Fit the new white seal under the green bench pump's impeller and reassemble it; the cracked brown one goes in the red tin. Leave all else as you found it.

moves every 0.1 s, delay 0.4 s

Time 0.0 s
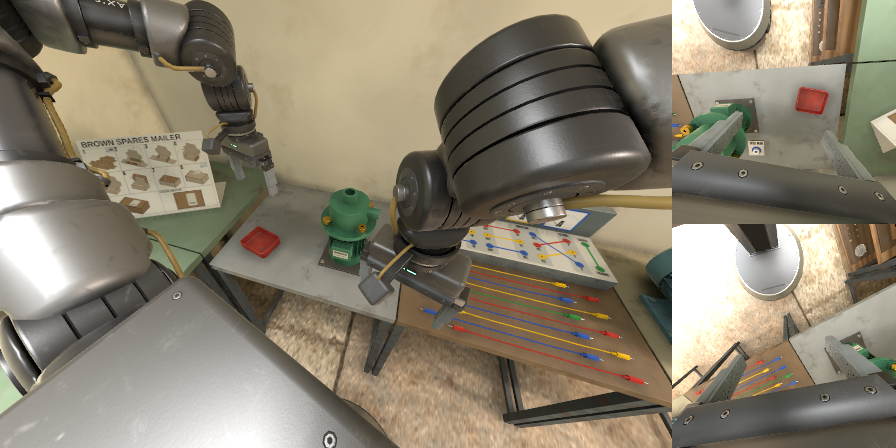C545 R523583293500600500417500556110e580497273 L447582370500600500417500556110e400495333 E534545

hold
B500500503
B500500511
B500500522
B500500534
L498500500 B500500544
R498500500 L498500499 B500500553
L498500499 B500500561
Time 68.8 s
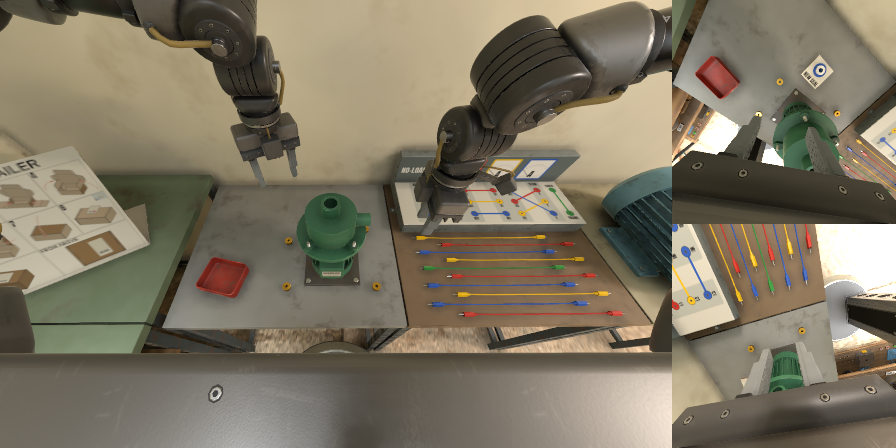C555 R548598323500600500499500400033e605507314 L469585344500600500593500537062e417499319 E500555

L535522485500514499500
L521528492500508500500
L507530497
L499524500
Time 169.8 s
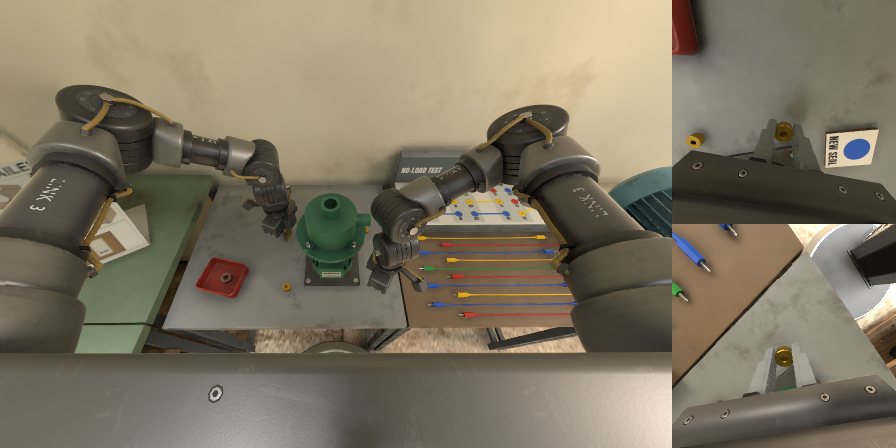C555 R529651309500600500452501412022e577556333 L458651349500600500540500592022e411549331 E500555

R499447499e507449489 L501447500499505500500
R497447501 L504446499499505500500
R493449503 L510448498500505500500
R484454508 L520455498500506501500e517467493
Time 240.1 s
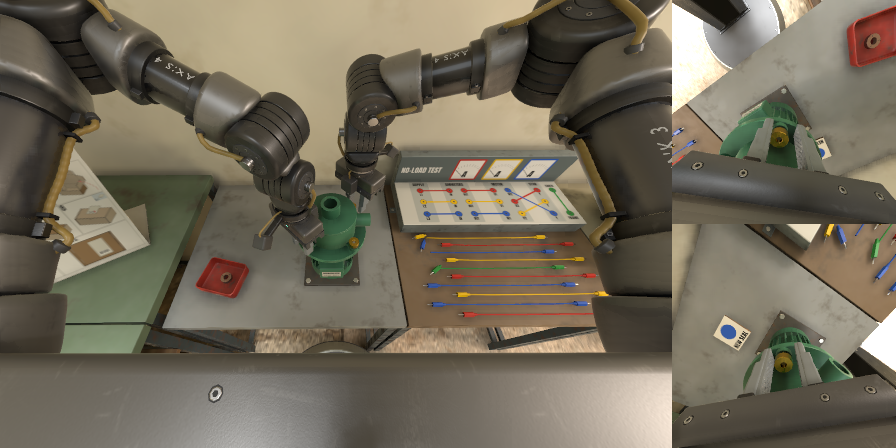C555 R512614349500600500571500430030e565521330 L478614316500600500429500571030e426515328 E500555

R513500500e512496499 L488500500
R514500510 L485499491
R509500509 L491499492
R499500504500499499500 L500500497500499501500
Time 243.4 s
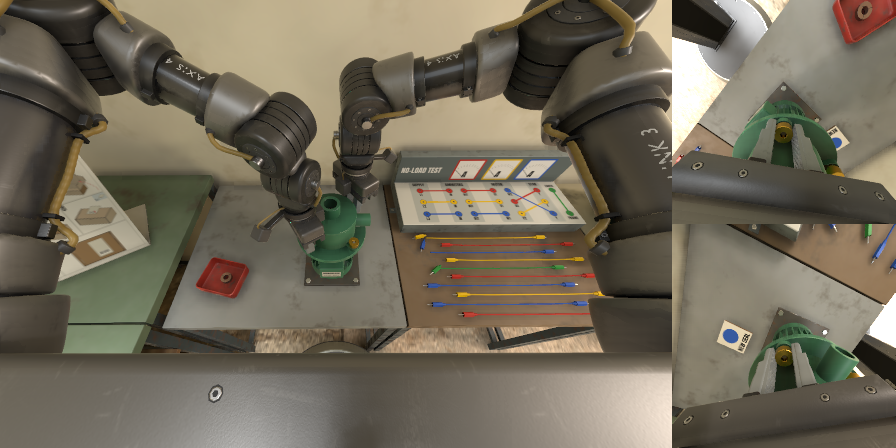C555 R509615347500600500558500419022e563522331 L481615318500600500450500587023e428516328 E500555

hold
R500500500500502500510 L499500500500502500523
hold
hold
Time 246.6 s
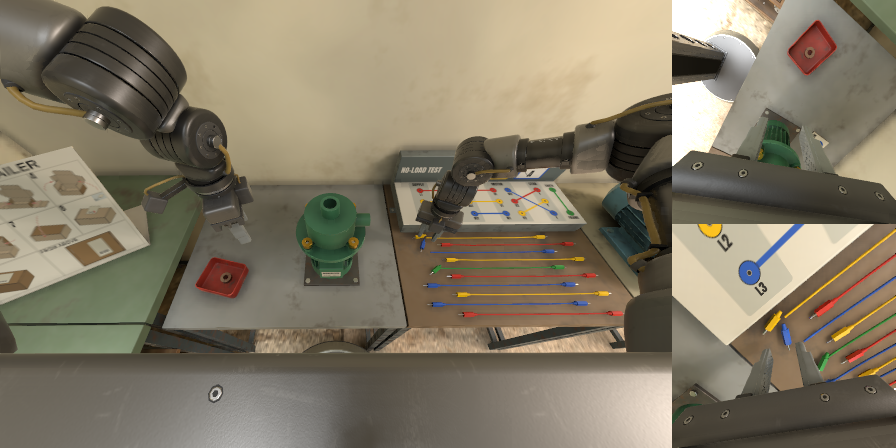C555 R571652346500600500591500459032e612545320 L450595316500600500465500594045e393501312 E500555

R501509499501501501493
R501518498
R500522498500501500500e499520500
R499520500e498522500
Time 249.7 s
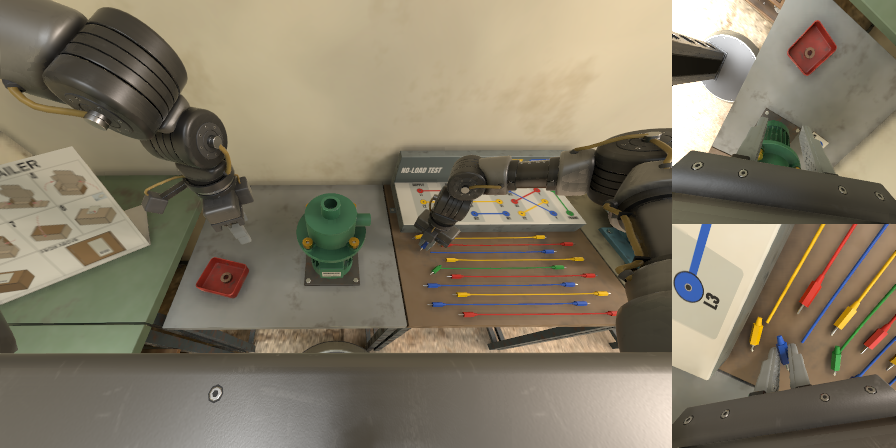C555 R571660343501600500563500422013e615558318 L450595316500600500465500594045e394501312 E500555

R500504495500528500500
R500507496500522500500
R500510498
R500510499500502500500
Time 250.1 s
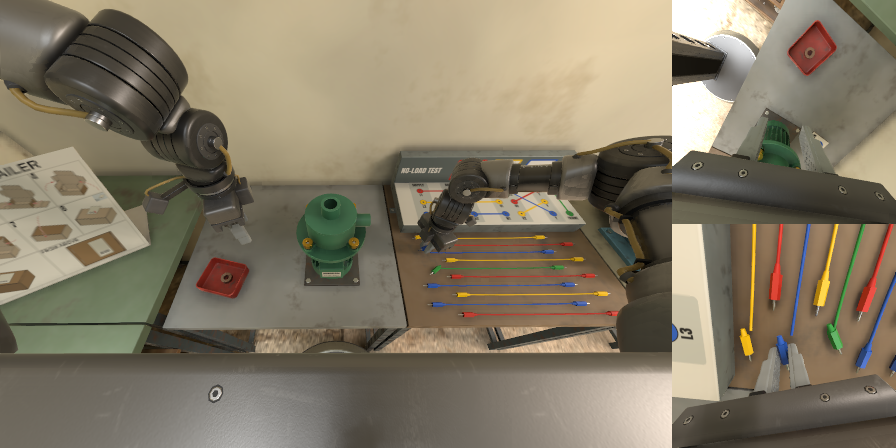C555 R571661341501600500531500405013e616559317 L450596316500600500465500594045e394502312 E500555

hold
hold
hold
R500500499500500500513
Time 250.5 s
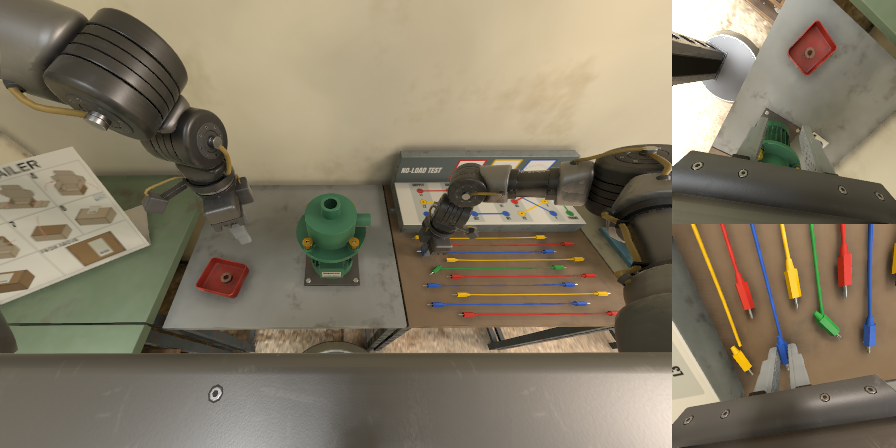C555 R571663339501600500501500400013e617562316 L450595316500600500465500594045e394502312 E500555

hold
R500500500
hold
hold
hold
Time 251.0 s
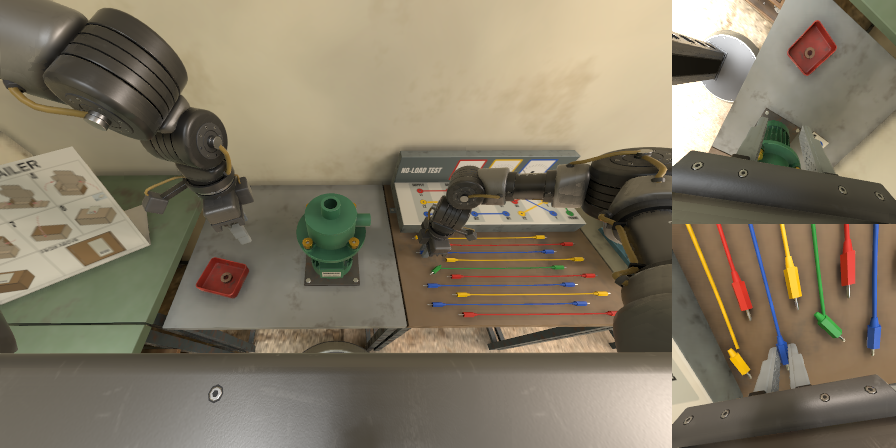C555 R571665339501600500501500400013e617563316 L450595316500600500465500594045e394502312 E500555

R500494500
R500485500
R501480496500496500500
R504481488500487500500
R506487482500479500500
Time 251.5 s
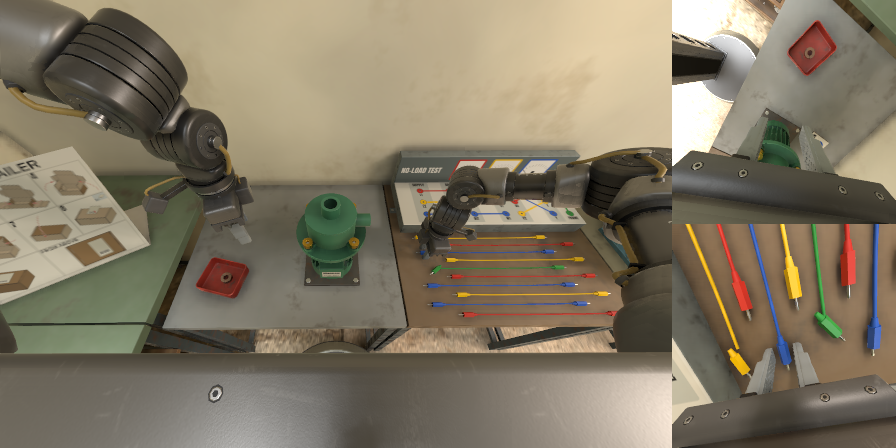C555 R571665339501600500501500400026e617562316 L450595316500600500465500594045e394502312 E500555

R509494478500475500500
R509500476499473500500e512495491
R509502476499472500500
R507507481500477500500
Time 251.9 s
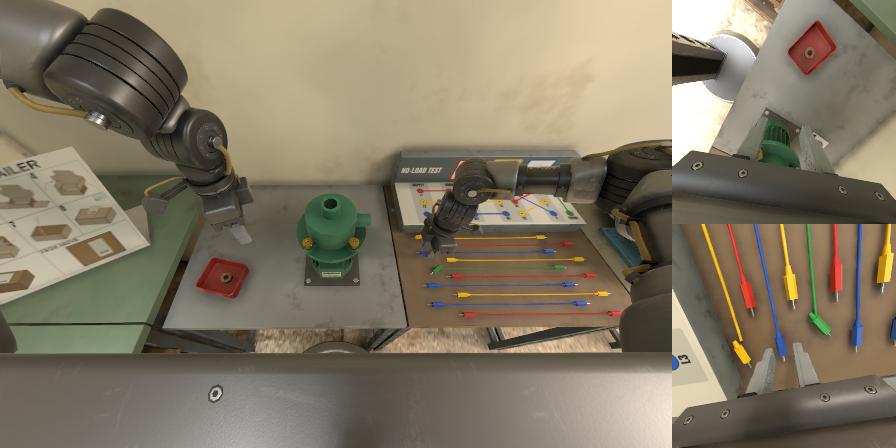C555 R572658337501600500509500400026e619558315 L450595316500600500465500594045e394502312 E500555

R504516488500486500500
R502520494500493500500
R501517498
R500510500
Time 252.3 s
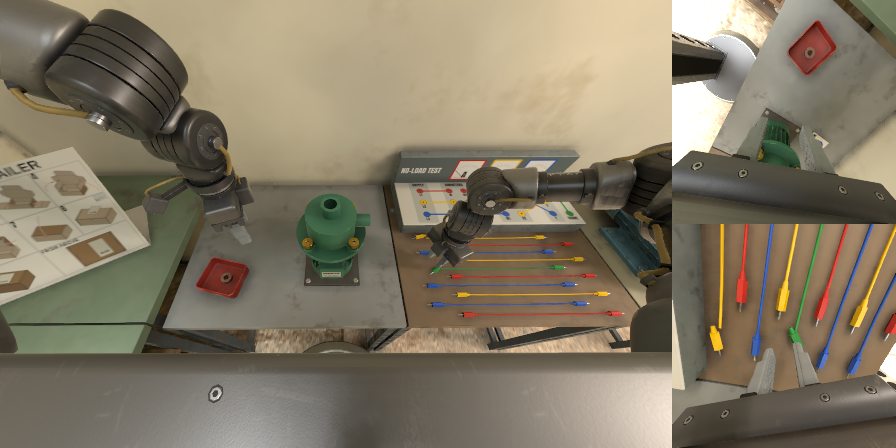C555 R576657326500600500551500414026e626557310 L450596316500600500465500594045e394502312 E500555

R500504500
hold
hold
R500500500
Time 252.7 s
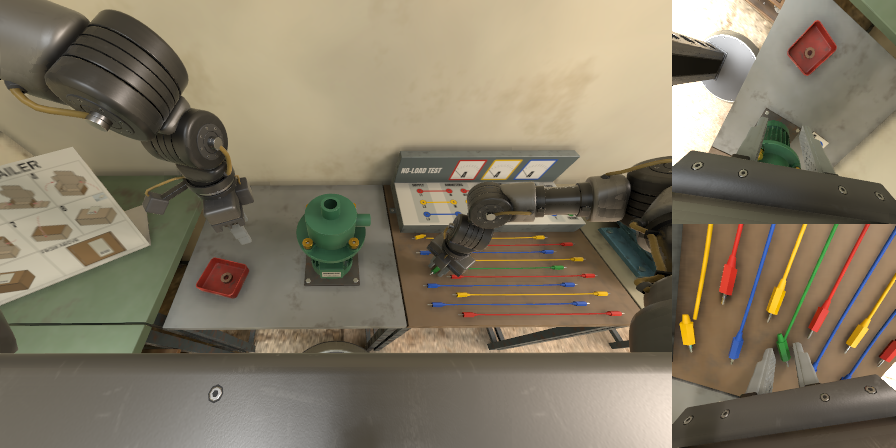C555 R577664323500600500559500419026e626561309 L450596316500600500465500594045e394502312 E500555

R500500500500500500484
hold
hold
hold
hold
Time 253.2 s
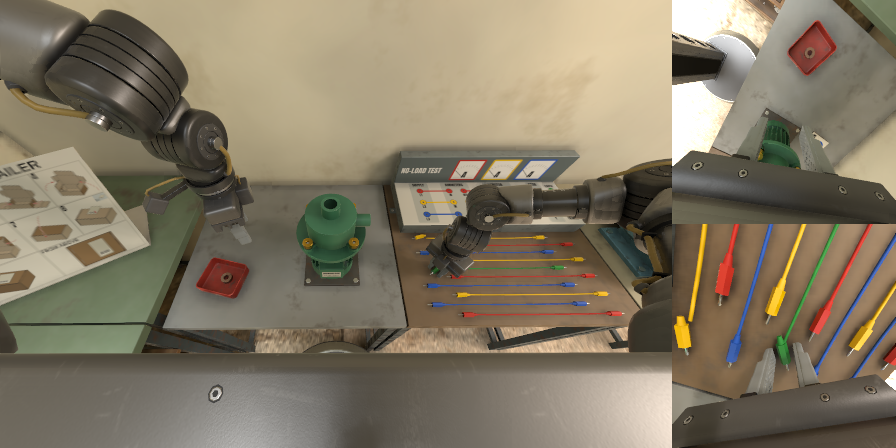C555 R577665324500600500559500419026e626562309 L450596316500600500465500594045e394502312 E500555

hold
R499497500500504500500
R497491501500510500500
R494490502500518500500
R491495502500525500500
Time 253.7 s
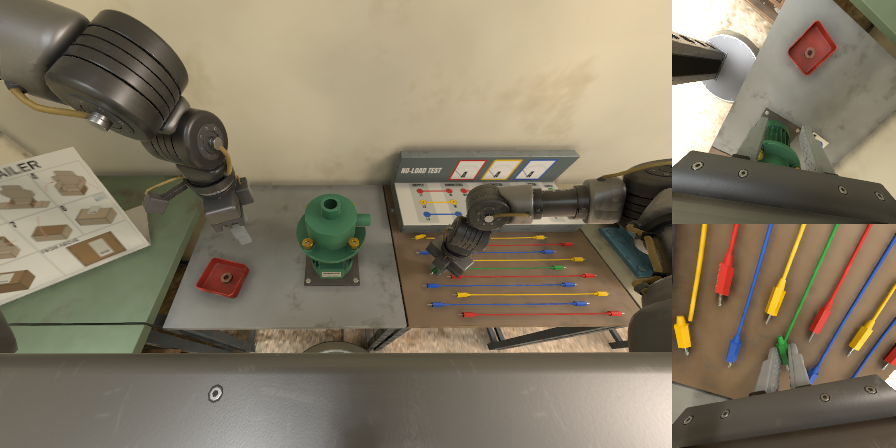C555 R577665324500600500559500419013e626562309 L450596316500600500465500594045e394502312 E500555

R490499502500529500500e492501507
R491500503500530500500e492500507
R493503502500524500500
R495508501500515500500
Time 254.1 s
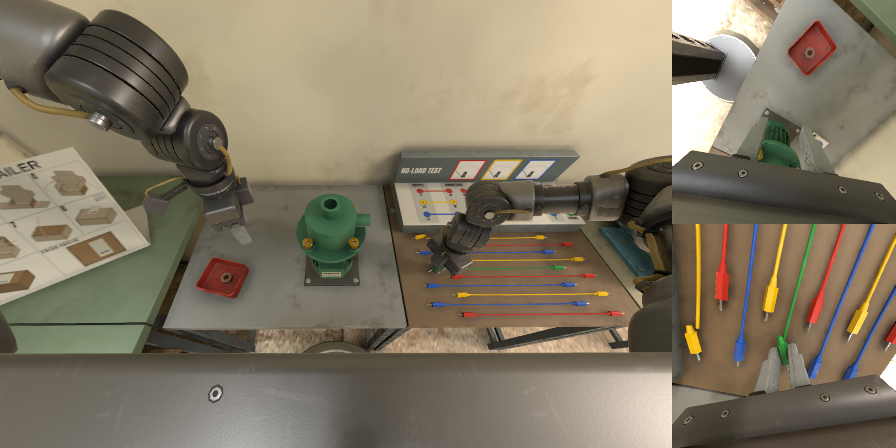C555 R574662324500600500537500407013e625561310 L450596316500600500465500594045e394502312 E500555

R498509500500508500500
R499505500
hold
hold
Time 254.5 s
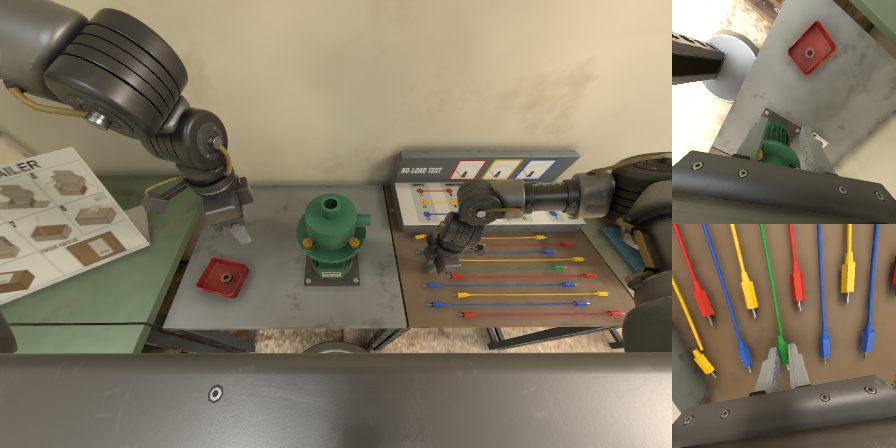C555 R571663325501600500505500400013e622562312 L450596316500600500465500594045e394502312 E500555

R500500500
R500500500500500500521
hold
hold
hold
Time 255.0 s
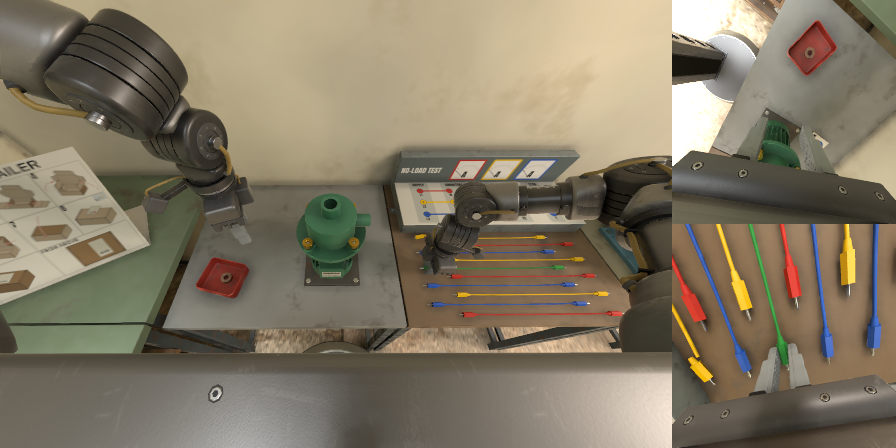C555 R571665325501600500501500400013e621564313 L450596316500600500465500594045e394502312 E500555

hold
hold
R500494500
R500485500
R500472500
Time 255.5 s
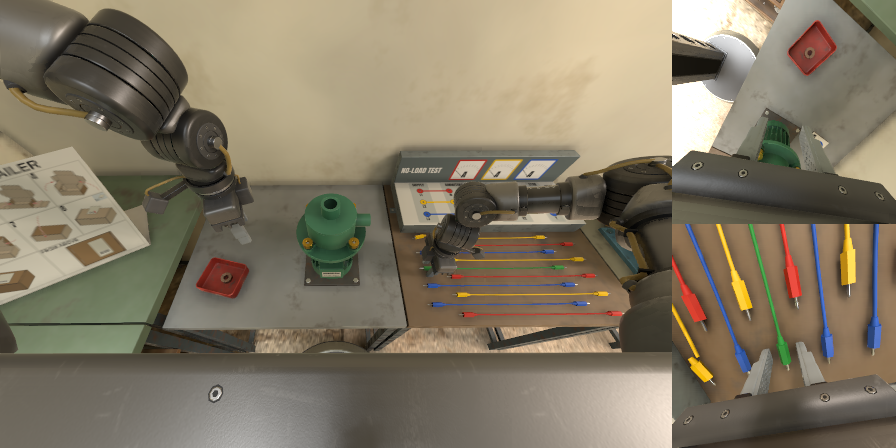C555 R571665325501600500500500400034e621564313 L450596316500600500465500594045e394502312 E500555

R499460499
R498453499
R497449498e501458502 Le500501500
R496447497e499451501
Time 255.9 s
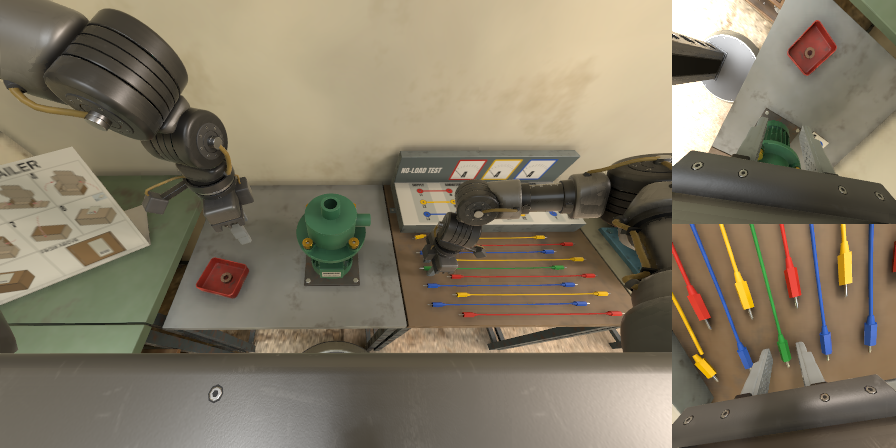C555 R571662325501600500500500400034e622562313 L450596316500600500465500594045e394502312 E500555

R496447497e499452498
R495448496e495449496
R495447496e497450492
R496452497e496456490
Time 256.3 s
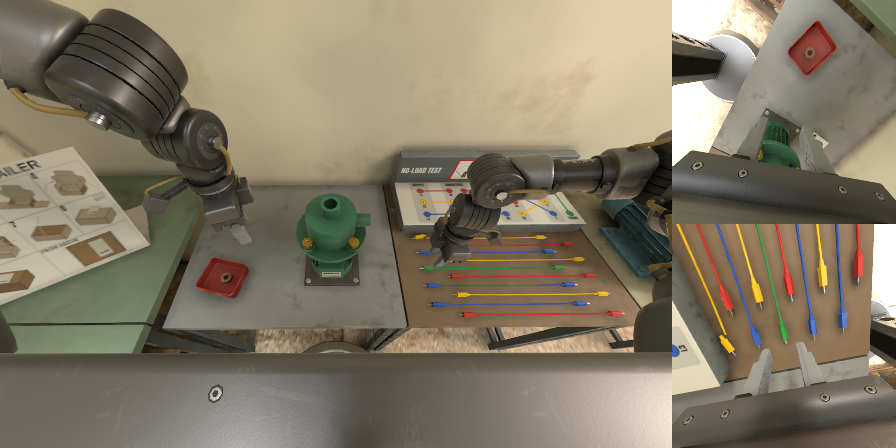C555 R570642325500600501500501400034e623548313 L450595316500600500465500594045e394502312 E500555

R496461498e497460489
R497474499e496473492
R499489499
R500498500
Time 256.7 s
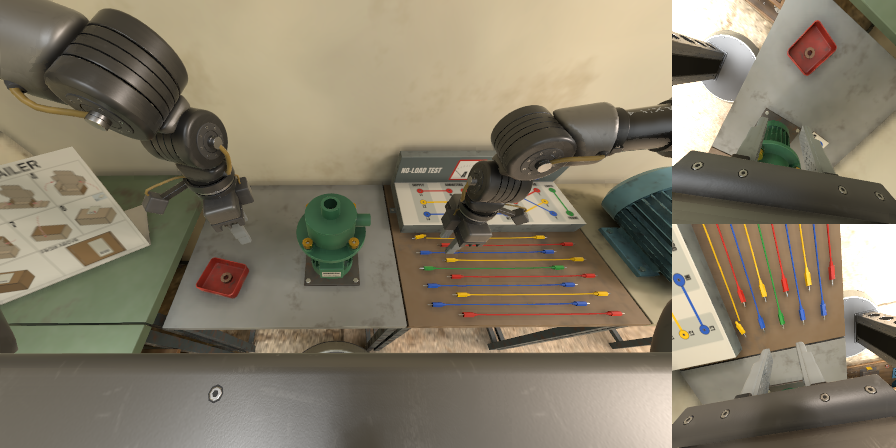C555 R568617323500600501500501400034e622522309 L450596316500600500465500594045e394502312 E500555

hold
hold
hold
hold
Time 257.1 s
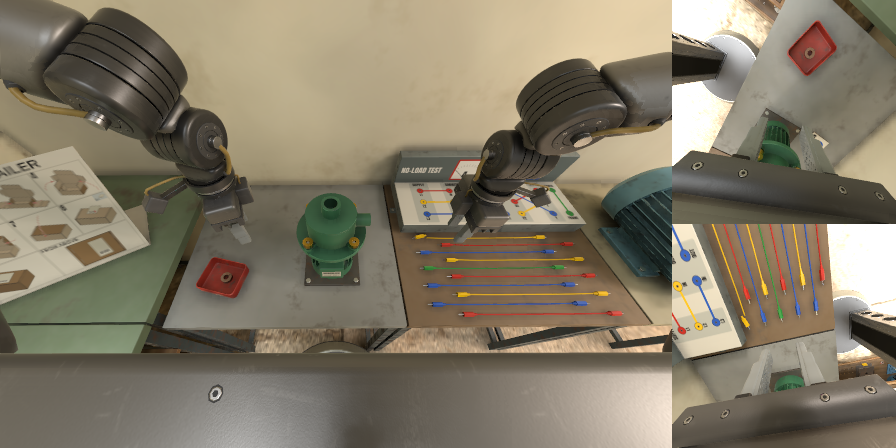C555 R567608323501600500500500400034e621515307 L450595316500600500465500594045e394502312 E500555

hold
hold
hold
hold
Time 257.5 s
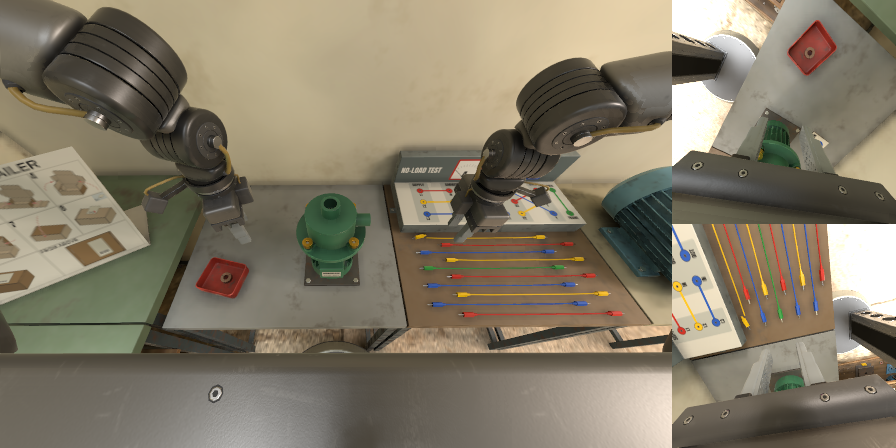C555 R567608323501600500500500400034e621515307 L450595316500600500465500594045e394502312 E500555

hold
hold
hold
hold
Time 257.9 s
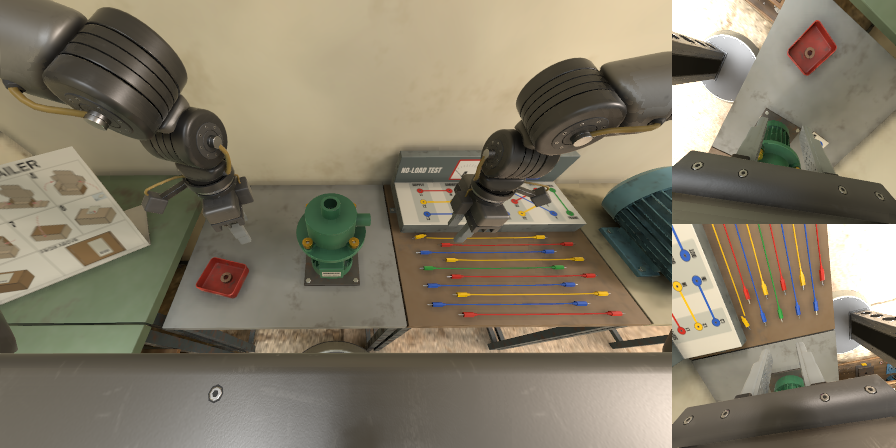C555 R567608323501600500500500400034e621515307 L450595316500600500465500594045e394502312 E500555

hold
hold
hold
hold
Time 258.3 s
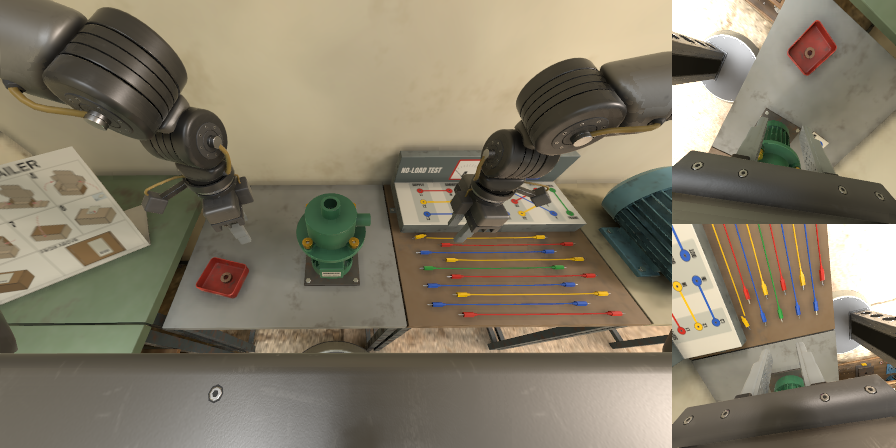C555 R567608323501600500500500400034e621515307 L450595316500600500465500594045e394502312 E500555

done
